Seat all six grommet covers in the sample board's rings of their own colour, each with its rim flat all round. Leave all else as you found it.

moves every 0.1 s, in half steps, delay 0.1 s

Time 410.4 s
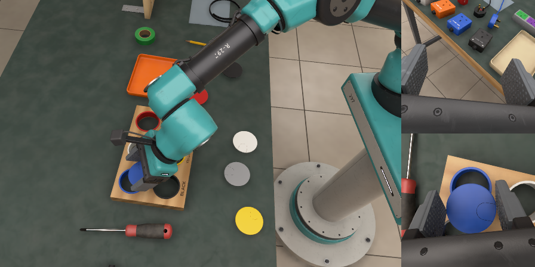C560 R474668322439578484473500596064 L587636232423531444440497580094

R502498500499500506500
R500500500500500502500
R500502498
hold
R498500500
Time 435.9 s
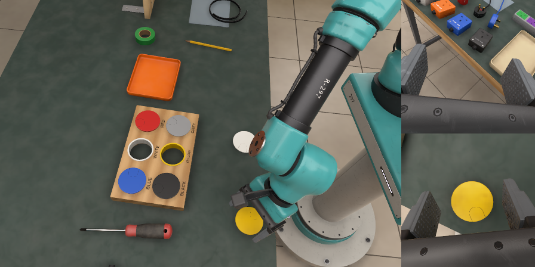C560 R537674299459588475447500585080 L587636232423531444440497580094

R500530500
R500520500
R500510500
R500504500500498500500
hold
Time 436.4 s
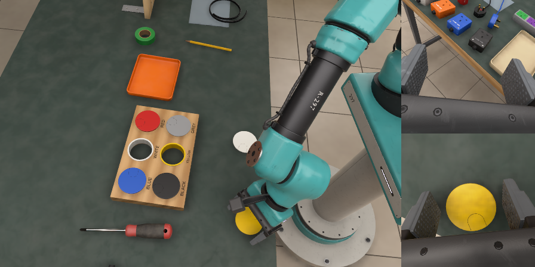C560 R537680299459588474447500585080 L587636232423531444440497580094

R500500500500500500474
hold
hold
hold
hold
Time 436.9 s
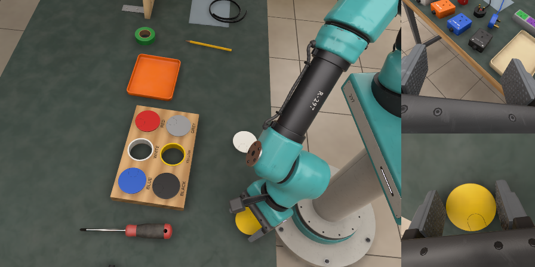C560 R537680299459588474447500585064 L587636232423531444440497580094

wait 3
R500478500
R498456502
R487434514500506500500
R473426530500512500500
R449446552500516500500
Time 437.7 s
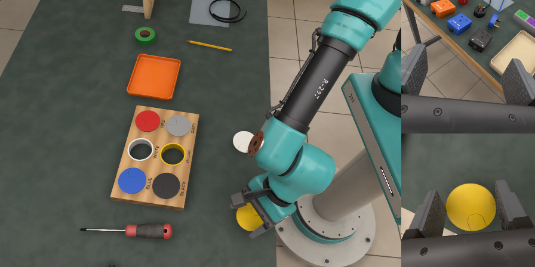C560 R536672300459588475448500586064 L587636232423531444440497580094

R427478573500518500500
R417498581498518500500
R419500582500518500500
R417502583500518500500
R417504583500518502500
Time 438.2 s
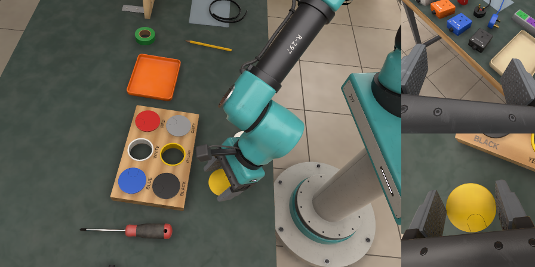C560 R518665319455588482463501593064 L587636232423531444440497580094

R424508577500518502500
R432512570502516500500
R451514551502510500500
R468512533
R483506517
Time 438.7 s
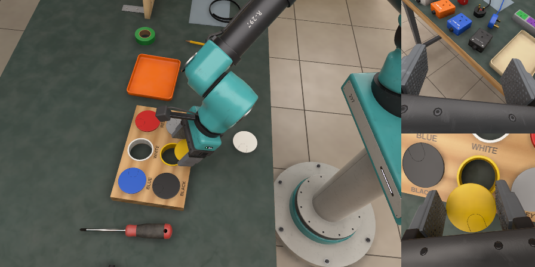C560 R499667338453588489477500597064 L587636232423531444440497580094

hold
hold
hold
R490506496497500506500
R481510493496500510500
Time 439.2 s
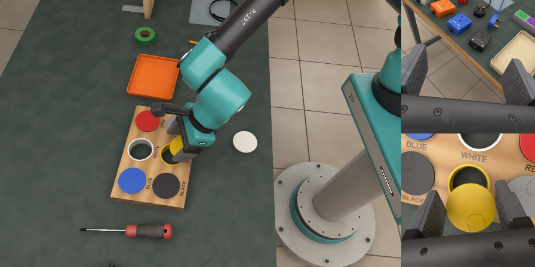C560 R496668341452587489477500597064 L587636232423531444440497580094

R475512492496500512500
R477512492496500513500
R483514495498500510500
R492514497
R496514499500500502500
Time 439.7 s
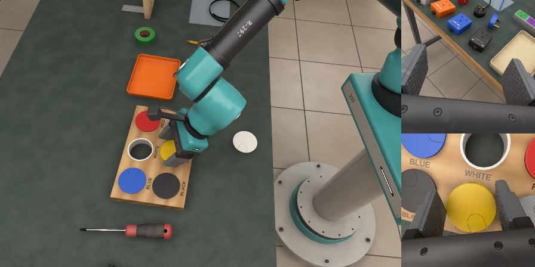C560 R491672339444582486477500597064 L587636232423531444440497580094

R498512500
R500506500
R500502500
hold
hold
R500500500500500500510
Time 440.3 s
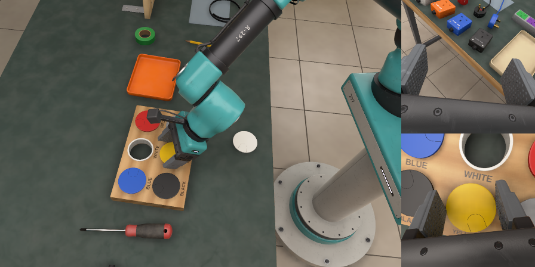C560 R491674339444582486477500597064 L587636232423531444440497580094

hold
hold
hold
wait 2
R506482501
R517462505500500500506
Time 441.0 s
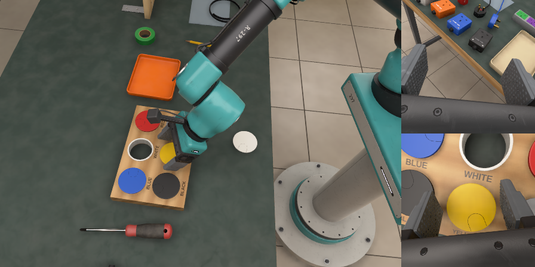C560 R491674339444582486477500597074 L587636232423531444440497580094

R543450511500500498500
R566454517501498496500
R587470525501496494500
R602492531503496492500
R608504532503496492500
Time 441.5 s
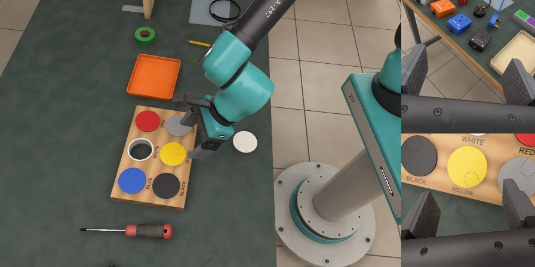C560 R507663344446583486475501597080 L587636232423531444440497580094

R606508532503496494500
R600518531503498494500
R587524525501498494500
R566526519501498494500
R542522513
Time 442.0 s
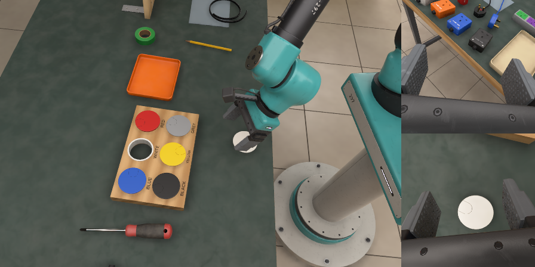C560 R533667351451586485472500596080 L587636232423531444440497580094

R521514506
hold
hold
hold
R500518500
R502534500
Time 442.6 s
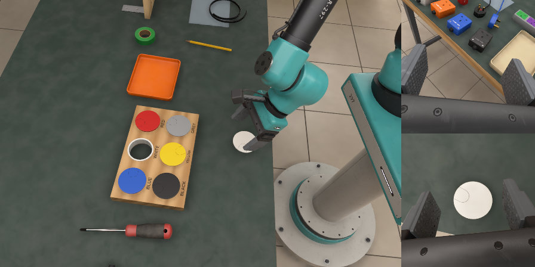C560 R537669352452586486472500596080 L587636232423531444440497580094

R502542500
R500538500502498500500
R500532500
R500520500
R500510500
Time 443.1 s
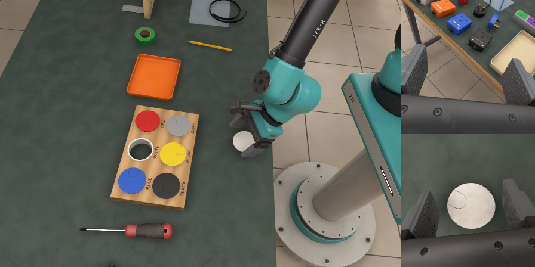C560 R537679352452587486471499596080 L587636232423531444440497580094

hold
hold
R500500500500500500474
hold
hold
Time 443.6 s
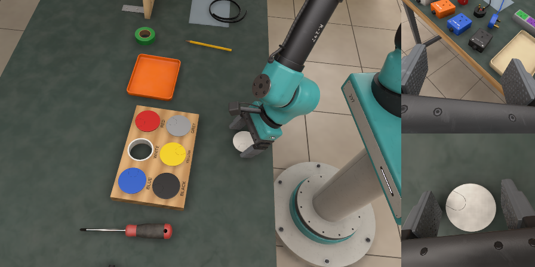C560 R537680352452587486471499596072 L587636232423531444440497580094

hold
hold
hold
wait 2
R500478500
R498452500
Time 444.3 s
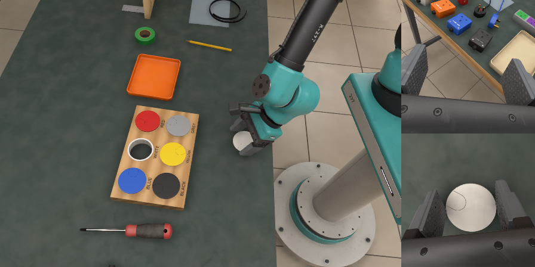C560 R538680352452587486471499596064 L587636232423531444440497580094

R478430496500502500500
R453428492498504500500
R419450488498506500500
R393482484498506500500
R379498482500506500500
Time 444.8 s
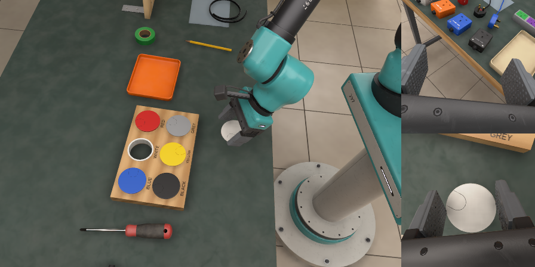C560 R524665350452587488475500597064 L587636232423531444440497580094

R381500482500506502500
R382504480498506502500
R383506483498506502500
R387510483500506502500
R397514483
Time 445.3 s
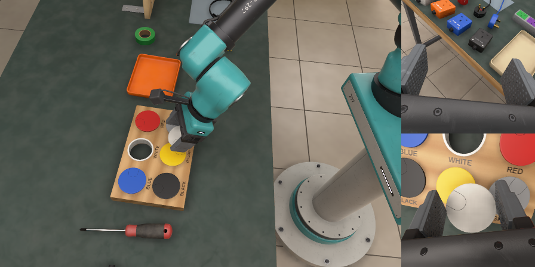C560 R492665346451587490480500598064 L587636232423531444440497580094

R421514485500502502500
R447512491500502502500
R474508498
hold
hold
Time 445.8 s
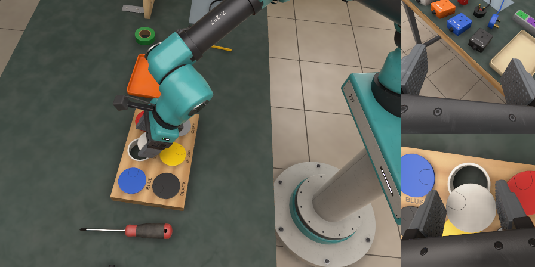C560 R477668343451586491482500598064 L587636232423531444440497580094

R500500498
R498502498500500502500
R488506496499500506500
R479508494498500510500
R472512495498500512500
R474514496498500512500
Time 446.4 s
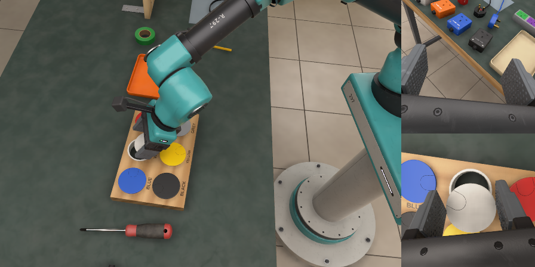C560 R475669342447584490482500598064 L587636232423531444440497580094

R483514495499500508500
R490512496
R498516500
R500514500
hold
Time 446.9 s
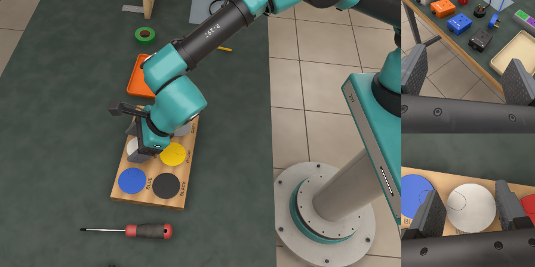C560 R470673342442581489482500598064 L587636232423531444440497580094

hold
R500502500500500500510
hold
hold
hold
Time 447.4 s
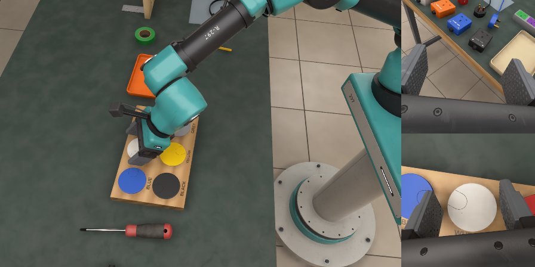C560 R471674341442581489482500598074 L587636232423531444440497580094

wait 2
R510478502
R524452504
R545428508
R567418513
R588422517
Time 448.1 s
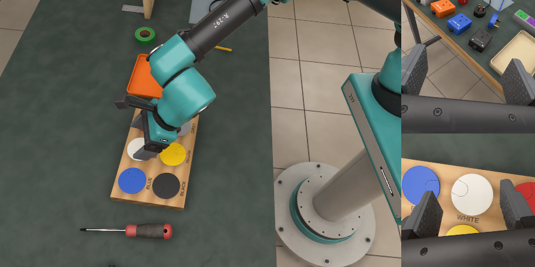C560 R476665342442581489482500598074 L587636232423531444440497580094

R604436519
R610444520
R604452521
R583466516
R557478512
